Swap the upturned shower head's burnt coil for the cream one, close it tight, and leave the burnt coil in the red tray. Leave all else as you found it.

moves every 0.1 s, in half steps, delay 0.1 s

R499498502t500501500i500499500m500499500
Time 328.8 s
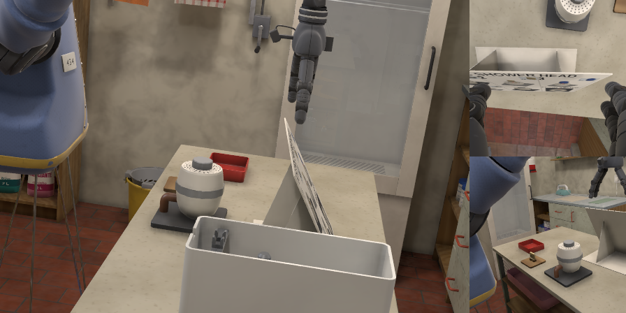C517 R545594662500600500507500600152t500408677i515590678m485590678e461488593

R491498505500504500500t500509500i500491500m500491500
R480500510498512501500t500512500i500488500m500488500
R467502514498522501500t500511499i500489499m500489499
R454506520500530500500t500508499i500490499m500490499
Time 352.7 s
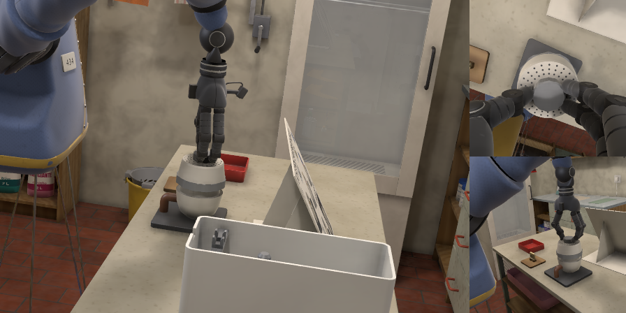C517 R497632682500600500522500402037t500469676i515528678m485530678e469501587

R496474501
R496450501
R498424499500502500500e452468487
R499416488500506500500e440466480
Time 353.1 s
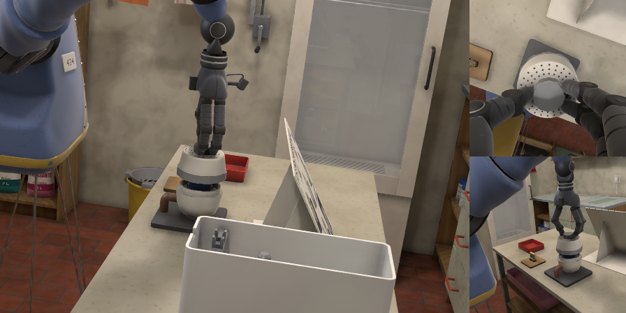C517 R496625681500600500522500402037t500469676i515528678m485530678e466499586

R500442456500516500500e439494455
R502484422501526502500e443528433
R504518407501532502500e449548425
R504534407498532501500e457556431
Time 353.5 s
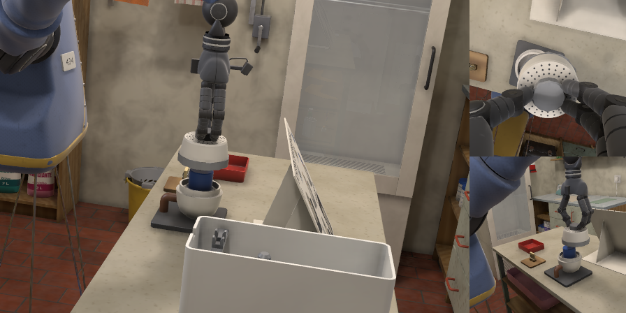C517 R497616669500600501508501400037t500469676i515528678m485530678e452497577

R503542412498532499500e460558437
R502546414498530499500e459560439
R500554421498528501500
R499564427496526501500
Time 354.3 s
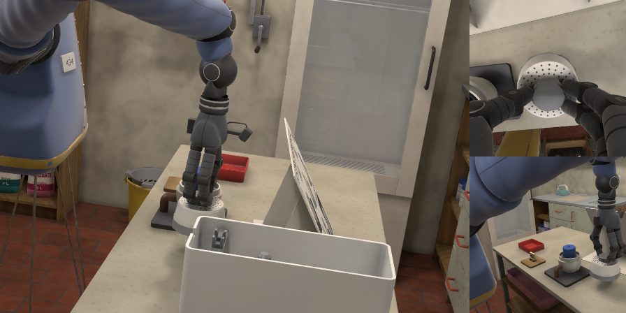C517 R499644638499600501470501404037t500469676i515528678m485530678e440522554

R497560497498502499500e517550487
R498540501t500521494i500484495m500483495e510552485
R499520502499500498500t500507499i500494499m500494499e502538487
R497506503t500499500i500501500m500501500
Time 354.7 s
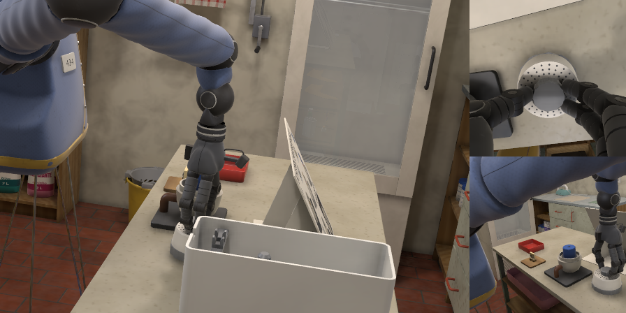C517 R499656636499600500469500405037t500469676i515528678m485530678e444532552

R497500503t500498500i500502500m500502500
Rt500498499i500503500m500503500
Rt500497500i500504500m500504500
Rt500488500i500515500m500512500
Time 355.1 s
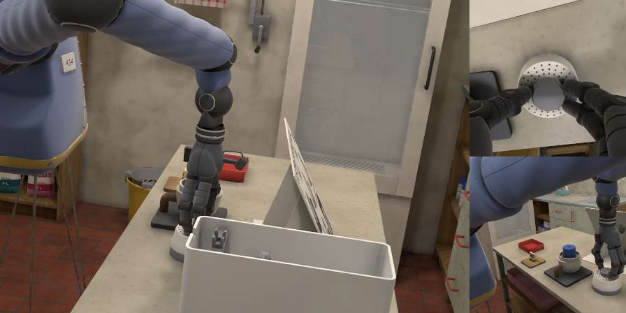C517 R499656637500600500469500405043t500466676i515531678m485533678e444533552

Rm500512500
Ri500510500
R499492502
R499474502i500501500
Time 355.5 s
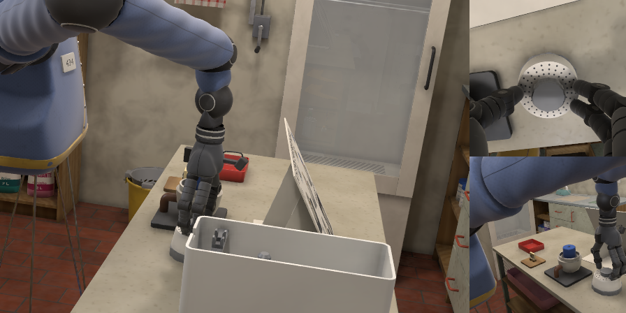C517 R499656637500600500469500405067t500455676i515544678m485544678e444533552

R498454507500502500500
R499434523500506500500e492468507
R498426542500514500500e506454521
R496434566500522500500e525450534
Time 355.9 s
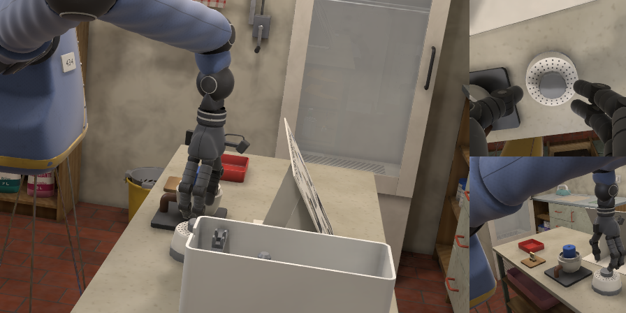C517 R499646640500600500466500406068t500454676i515545678m485545678e443529553

R495450583500526500500e543452546
R496466591500530500500e556458554
R497476595500532500500e563464559
R495482597501532502500e567468564
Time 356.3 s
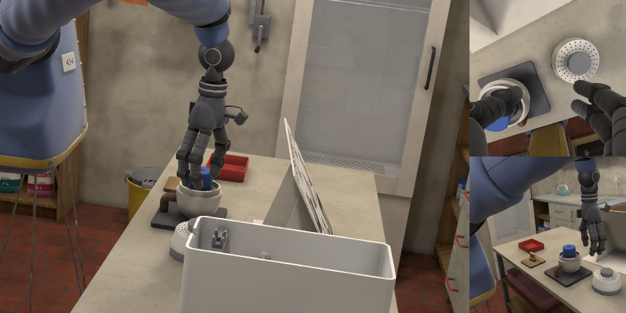C517 R498636657501600499447500415068t500454676i515545678m485545678e452517563

R495486595502532501500e560470563
R495490589502528499500
R494494577502524499500
R496504551502516499500
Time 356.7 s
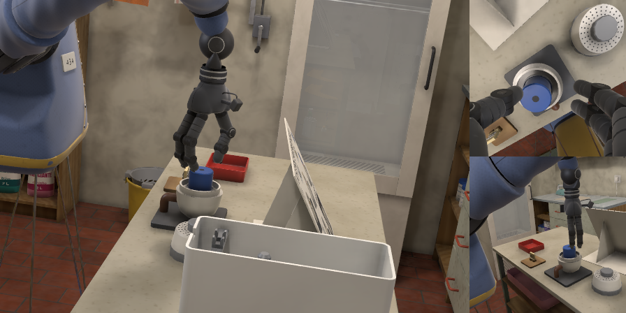C517 R497634676500600499430500429068t500454676i515545678m485545678e467508579

R498512528502510501500
R497510511
hold
hold
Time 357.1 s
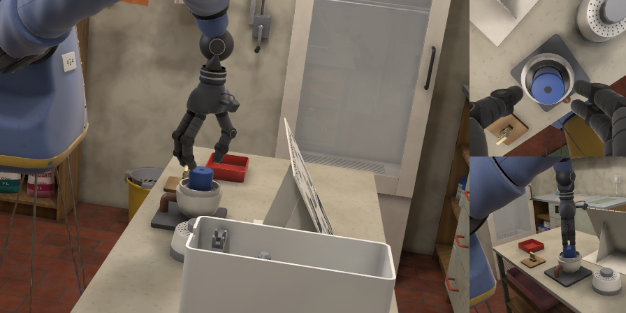C517 R497636682499600500425500434068t500454676i515545678m485545678e473509585

R499500504
R499518504
R501536504t500504500i500496500m500496500e517520501
R501540502t500505500i500495500m500495500
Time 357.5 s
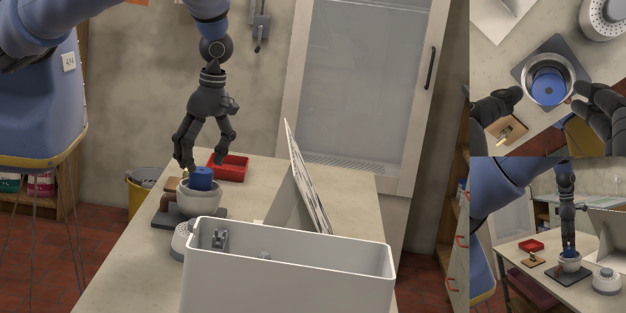C517 R497639682499600500425500434068t500454676i515545678m485545678e474510585

R498532501499500498500i500495500m500495500
R496518501t500504500i500495500m500495500
Rt500504500i500495500m500495500
Rt500504500i500495500m500495500
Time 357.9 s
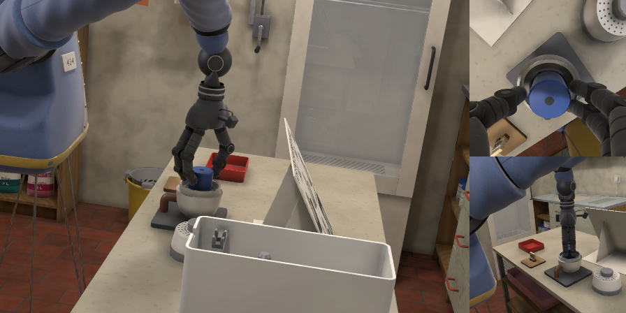C517 R497645682500600500425500434056t500460676i515539678m485539678e478514586

R499498502t500504500i500495500m500495500
Rt500504500i500495500m500495500
R499498502t500499500i500495500m500499500
Rt500509498i500493498m500493498
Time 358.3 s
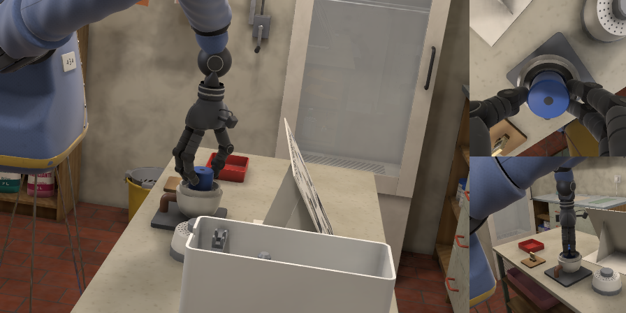C517 R497645682500600500425500434049t500463676i515534678m485535678e478514586

R499496502t500520494i500485496m500485496
R499490502t500529490i500479493m500478493
R499472502t500528491m500479494
R497448503t500528491i500478494m500478494
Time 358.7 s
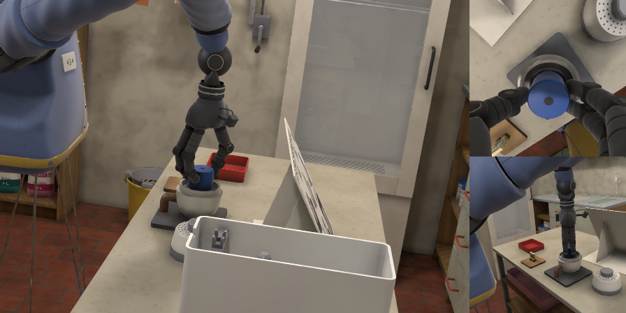C517 R497644682500600500425500434045t500465676i515533678m485534677e477513586

R497422503e457460490
R502412508500502500500e455452497
R517444537500514500500
R531492570499526502500
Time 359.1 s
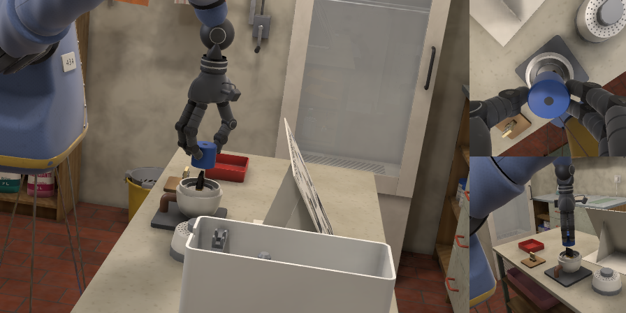C517 R498628683501600501424501435045t500465676i515533678m485534678e469505585

R540532586499530502500
R540548586500530500500e580520581
R536556579499530498500e576528575
R532560574501528498500e572538573
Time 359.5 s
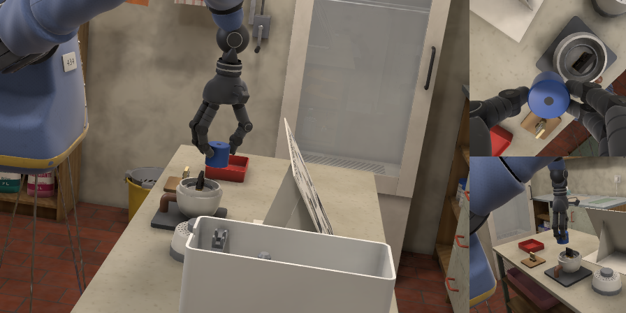C517 R506635701499600499411499454045t500465676i515533678m485534678e484505602

R528572567501524498500
R522582552501520498500
R512588532501512498500
R504584513501506498500e539560518
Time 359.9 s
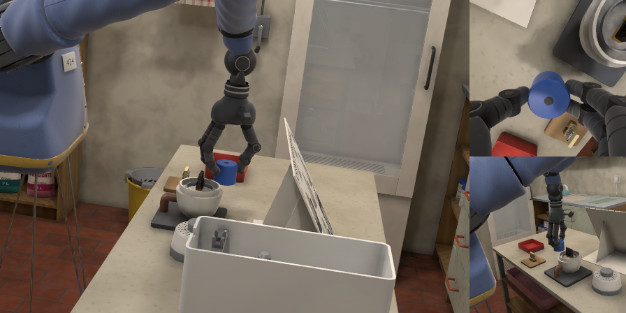C517 R512652713499600499405499469045t500465676i515533678m485534678e500514617

R499566502e525546507
R498544501t500521494i500483495m500483496
R498522501t500507499i500494499m500494499
Rt500499500i500501500m500501500
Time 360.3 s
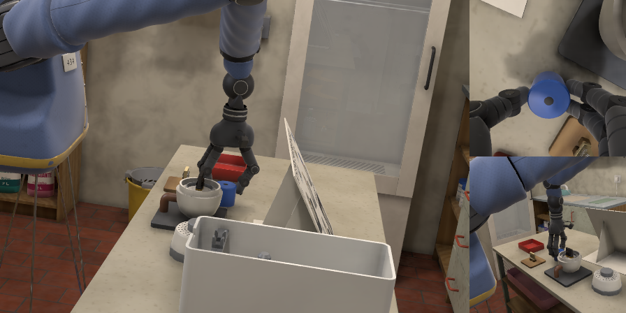C517 R513665714500600500404500471046t500465676i515533678m485534678e506524621

R499500502t500498500i500502500m500502500
R499500502t500497500i500503500m500503500
Rt500497500i500504500m500504500
Rt500493500i500508500m500507500
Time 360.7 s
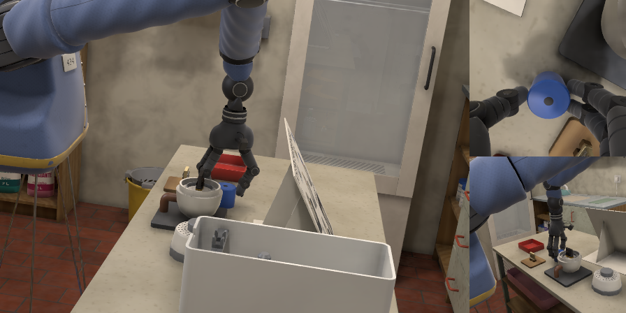C517 R513665714500600500404500471052t500462676i515536678m485537678e507525621

Rt500495500
Ri500504500
R499486502
R499464502
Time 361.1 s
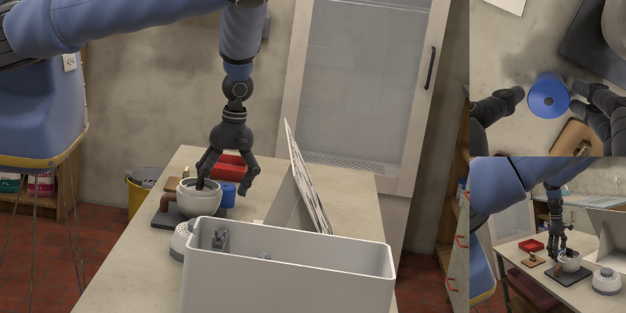C517 R513665714500600500404500471063t500456676i515543678m485543678e507525621

R495436497
R490412488500504500500e458444471
R484402473500512500500t500507500i500492500m500493500e445438456
R473410452500520500500t500511500i500488500m500488500e435448436
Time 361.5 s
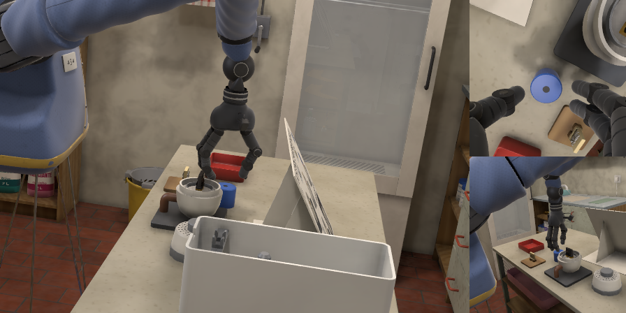C517 R512650712501600500404501473063t500457676i515542678m485543678e501517617

R463430432499526502500t500511500i500488500m500488500
R456454415499532502500t500511500i500488500m500488500
R454472409499536502500t500502500i500498500m500499500
R455484411499534502500t500510497i500491497m500492498e429506408
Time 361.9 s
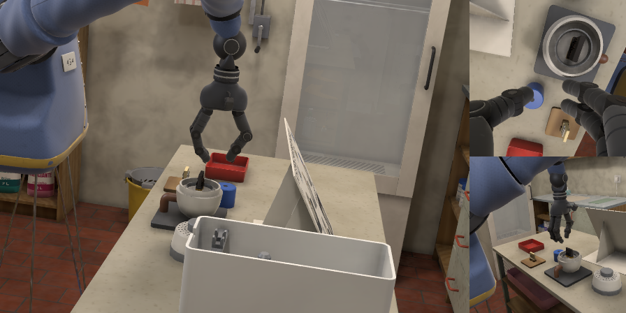C517 R504637696501600501400501494035t500470676i515528678m485529678e486509601

R462492428498528501500t500504500i500497500m500496500e441508426
R472506456498518501500t500508498i500493498m500493498e467516451
R485512477498510501500t500498502i500501501m500500501e489516476
Rt500503500i500497500m500497500
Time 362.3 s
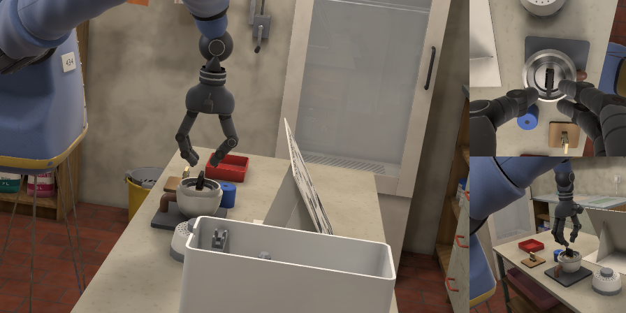C517 R497637682501600501401500511023t500477675i515522677m485523677e474510585

R498500501t500512497i500491498m500491498
Rt500501500i500499500m500499500
Rt500494502i500504501m500503501
hold
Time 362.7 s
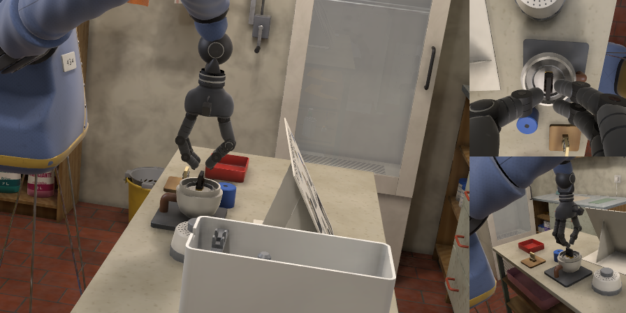C517 R497638682500600500401500512016t500481675i515519676m485520676e474511584

R499500502t500496501m500503501
R499514502
R498532501t500503500i500498500m500498500
R498536501t500504500i500496500m500496500
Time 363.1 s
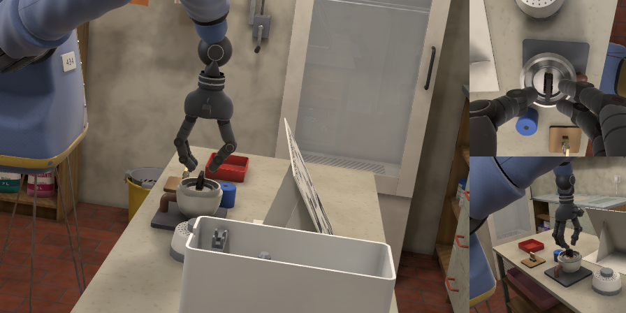C517 R497640682500600500401500512026t500475676i515523678m485524678e475512584

R497532503t500504500m500496500
R497518503t500504500i500496500m500496500
R497506503t500504500i500496500m500496500
Rt500504500i500496500m500496500
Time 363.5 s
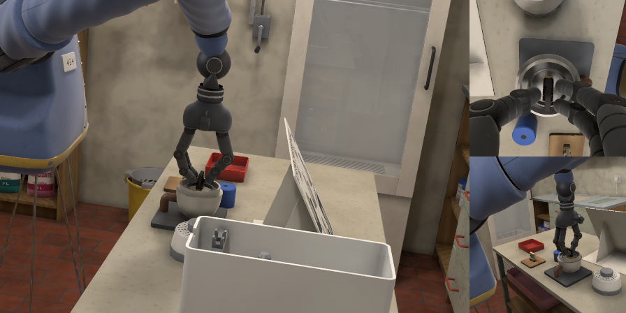C517 R497646682500600500401500512016t500480676i515519678m485519678e479517585

Rt500504500i500496500m500496500
Rt500504498i500498499m500498499
Rt500514494i500490496m500490496
Rt500523488i500483492m500482492
R499496502t500525487i500480491m500480491
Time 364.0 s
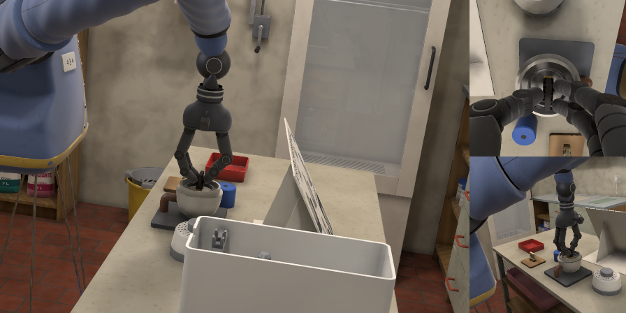C517 R497646682500600500401500512011t500483676i515517678m485517678e479517585

R499490502t500525487m500479491
R499482502i500480492e488490495
R499476502t500524488e486488494
R497468505e484484494
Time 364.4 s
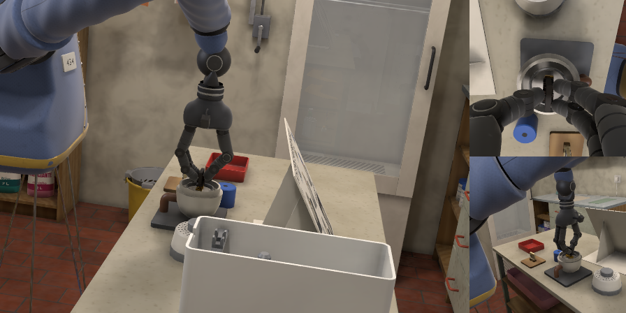C517 R497644682500600500401500512009t500484675i515516677m485516677e478515585

R500460513e485480500
R507472544e516480533
R515494579e554488570
R519508601e570494590
